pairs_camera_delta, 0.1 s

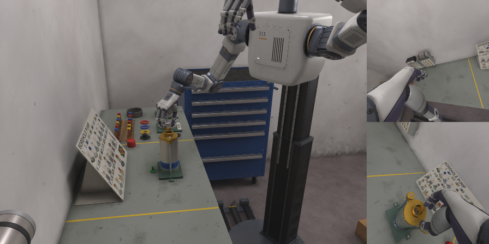R -68 7 1407, 1 92 38, -77 25 -59, 37, tips 15 21 124, 24 72 126, 6 73 125, -10 40 66, -21 39 59. L 148 -254 838, 1 92 39, 79 -24 56, 96, tips 15 12 123, 21 -106 124, 4 -106 125, -13 -107 122, -28 -104 102. Base. Camera 1589, -1 -92 -39

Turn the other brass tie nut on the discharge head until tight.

R: position x=+6 y=+18 z=-40 rotation rx=-0.1 ry=-12.2 rz=-5.1 grip=+1 thumb thumb_x=+0 thumb_y=+0 thumb_z=+0 index index_x=+0 index_y=+0 index_z=+0 middle middle_x=+0 middle_y=+0 middle_z=+0 ring ring_x=+0 ring_y=+0 ring_z=+0 little little_x=+0 little_y=+0 little_z=+0 | L: position x=+0 y=+0 z=+0
